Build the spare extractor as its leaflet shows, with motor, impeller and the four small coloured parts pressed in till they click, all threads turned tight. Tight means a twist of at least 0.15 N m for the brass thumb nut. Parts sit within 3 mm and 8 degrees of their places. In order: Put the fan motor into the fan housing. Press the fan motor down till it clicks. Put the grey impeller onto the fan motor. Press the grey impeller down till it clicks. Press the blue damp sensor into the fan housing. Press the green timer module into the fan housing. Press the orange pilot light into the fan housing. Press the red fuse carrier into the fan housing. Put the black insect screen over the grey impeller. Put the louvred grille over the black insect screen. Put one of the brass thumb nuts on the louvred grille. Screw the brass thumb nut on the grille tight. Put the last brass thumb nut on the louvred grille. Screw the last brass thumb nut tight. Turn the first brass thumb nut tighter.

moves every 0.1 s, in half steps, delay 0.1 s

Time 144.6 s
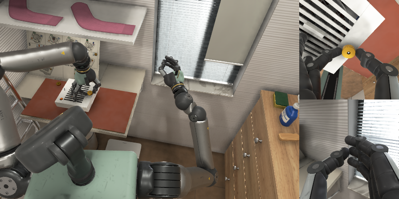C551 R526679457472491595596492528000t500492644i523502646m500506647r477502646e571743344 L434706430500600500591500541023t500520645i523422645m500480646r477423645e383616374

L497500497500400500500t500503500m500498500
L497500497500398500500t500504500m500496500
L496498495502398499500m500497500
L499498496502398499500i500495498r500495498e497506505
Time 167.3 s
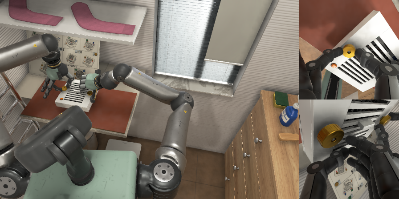C551 R428705444437561549423443471000t500492644i523503646m500506648r477501646e541685400 L402705437500600500590500543019t500519645i523406637m500482647r477406637e365620371

L502498499500596500500r500507504e503502503
L500498500500594500500i500505503r500503502e501504504
L502498499501596502500i500502501r500502501
L502498499500592500500r500503502
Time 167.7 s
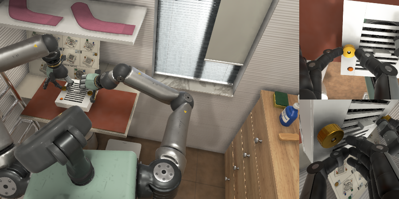C551 R428705444437561549423443471000t500492644i523503646m500506647r477501646e541685400 L402705437500600500596500473019t500519645i523411640m500482647r477413641e366619370

L502498499500562500500i500502501r500503502
L502498499500524500500i500504502r500503502
hold
Li500504502r500500499
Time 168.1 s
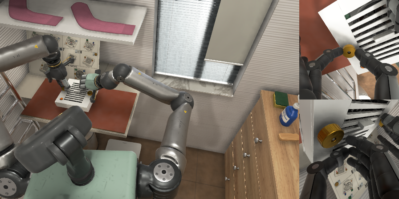C551 R428705444437561549423443471000t500492644i523503646m500506647r477501646e541685400 L402705437500600500574500433019t500519645i523414641m500482647r477415642e367618369

Lt500491497m500515495r500499499
Lt500496499i500501500m500506498r500499500
Rm500497499 Lt500501500i500498499m500499500
L502498499500498500500
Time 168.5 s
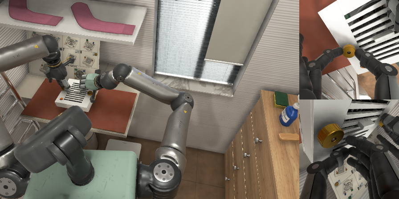C551 R428705444437561549423443471000t500492644i523503646m500506647r477501646e541685400 L402705437500600500574500433020t500519645i523418643m500482647r477414642e367618369

L500500500500496500500t500501500
L499500498500464500500t500501500m500500499
L500500497502424499500t500503500m500498500
L500500497502404499500t500506500i500496498m500495500r500496498
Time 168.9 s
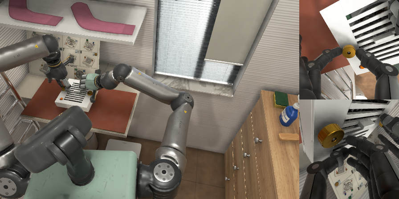C551 R428705444437561549423443471000t500492644i523503646m500506648r477501646e541685400 L402705437500600500581500441023t500521645i523415642m500480647r477415642e367618370

L497500497500400500500t500505500i500490493m500495500r500493495
L499500498500400500500t500503500i500489492r500488491
L502500499500398500500i500490493m500499500r500489492
L500500497500398500500i500491493e502504506
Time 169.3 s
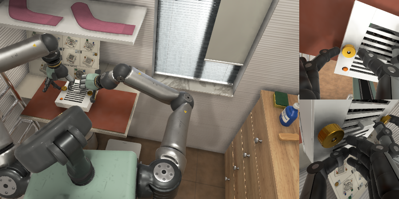C551 R428705444437561549423443471000t500492644i523503646m500506648r477501646e541685400 L402705437500600500599500512033t500526645i523408637m500475647r477411640e363622372

L500500497500400500500i500494495e506498501
L500498497500400500500i500497497m500501500r500496496e505500503
L500500500500400500500i500496496r500496496e504500505
L500500500502398499500i500496496
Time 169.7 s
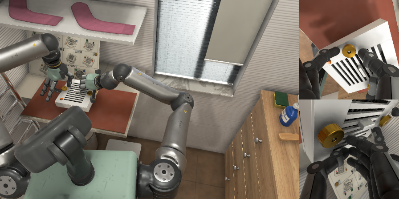C551 R428705444437561549423443471000t500492644i523503647m500506648r477501646e541685400 L402705437500600500563500578033t500526645i523401632m500476647r477402633e363623373

L502500499502400499500e504500502
L500500497500398500500r500496497
L500498497500398500500e507498502
L499500498500400500500e504500502
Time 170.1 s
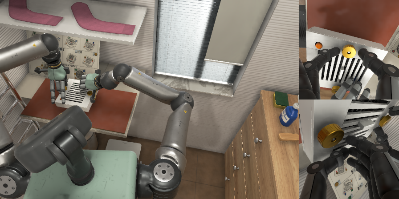C551 R428705444437561549423443471000t500492644i523503646m500506648r477501646e541685400 L402705437500600500491500600032t500526645i523401632m500476647r477403634e363623373

L499498498500402500500r500496496e503502503
L502500499502434499500
L502498499500474500500r500496497
hold
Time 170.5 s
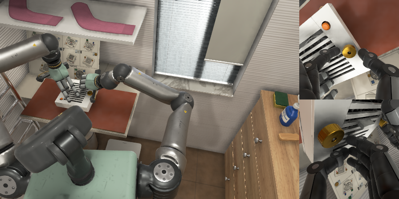C551 R428705444437561549423443471000t500492644i523503646m500506648r477501646e541685400 L402705437500600500431500573032t500526645i523401632m500476647r477401632e363623373

L499500498
Lr500499499
hold
hold
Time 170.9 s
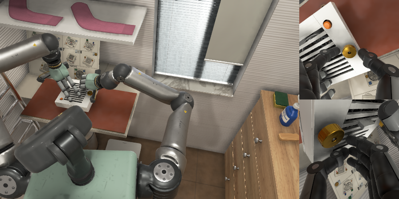C551 R428705444437561549423443471000t500492644i523503646m500506648r477501646e541685400 L402705437500600500430500571032t500526645i523401632m500476647r477397629e363624373

Rm500496498 L499500498
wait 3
Rm500496499 L499498498t500496500i500496497m500503500
L499498498502502499500t500494500m500506500
hold
L499500498500502500500t500494500m500506500
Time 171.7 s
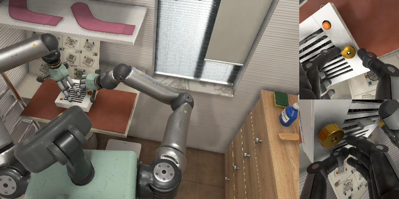C551 R428705444437561549423443471000t500492644i523503646m500506648r477501646e541685400 L402706437500600500430500572028t500523645i523399631m500478647r477398629e362624373

Lt500494500m500501500
Lt500498499m500503499
L502498499500502500500t500496498i500502501m500510497r500502502
L502500499500508500500t500492497i500505504m500516494r500506505
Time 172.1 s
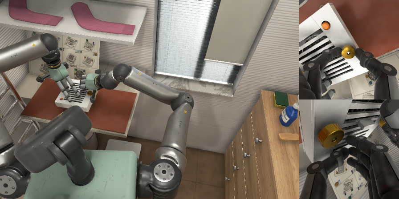C551 R428705444437561549423443471000t500492644i523503646m500506648r477501646e541685400 L402706437500600500431500572022t500519646i523398629m500480647r477398629e362624373

L499500498500544500500t500489496i500506505m500519493e510490497
L499498498500582500500i500506505m500517493r500506505
L500498500500598500500i500506505m500518493r500506505
L500498500500598500500t500489496i500507505r500506505
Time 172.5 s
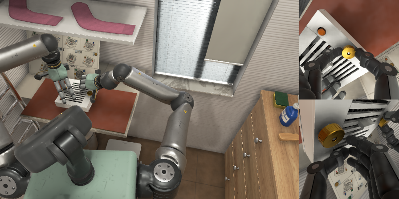C551 R428705444437561549423443471000t500492644i523503647m500506648r477501646e541685400 L402706437500600500458500591020t500519645i523403634m500482647r477403634e364622372

L500498497500600500500i500507504r500507505
L500498497501600502500i500507504e507494499
L499498498501600502500i500507504e499506506
L499498498500600500500i500507504r500502501
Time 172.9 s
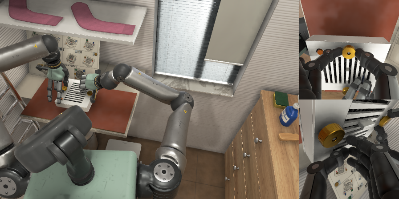C551 R428705444437561549423443471000t500492644i523503647m500506648r477501646e541685400 L402706437500600500532500595019t500519645i523412639m500482647r477410639e366619370

L499498498500602500500i500507504r500502501e504500502
L500498497500602500500i500507503r500503502
Rm500497498 L499498498500602500500r500504502e502502506
L499498498500600500500e502504506
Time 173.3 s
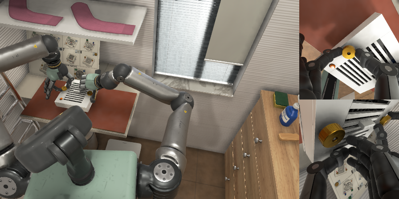C551 R428705444437561549423443471000t500492644i523504647m500506648r477501646e541685400 L402706437500600500589500546019t500519645i523419644m500482647r477413641e366619370

R499510498 L499498498500600500500e502504506
L499498498501600502500m500517494r500502501e504502505
L500498500501600502500r500503501
L499498498500596500500
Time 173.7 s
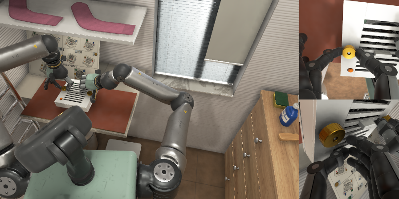C551 R428705444437561548423443471000t500492644i523504647m500506647r477501646e541685400 L402706437500600500596500472019t500519645i523422645m500482647r477417643e365620370

L499498498500558500500
L500498500500520500500r500503501
hold
hold
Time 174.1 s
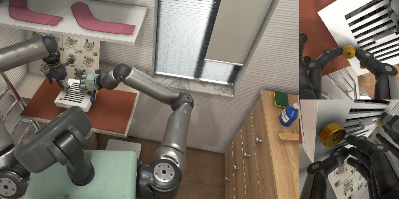C551 R428705444437561548423443471000t500492644i523504647m500506647r477501646e541685400 L402706437500600500573500432019t500519645i523422645m500482647r477420644e367618369

L500498497t500492497m500513495
Lt500497499m500504499r500499500
Rm500496499 L499498498500498500500t500501500m500499500
L500498500500490500500
L502498499500456500500t500501500
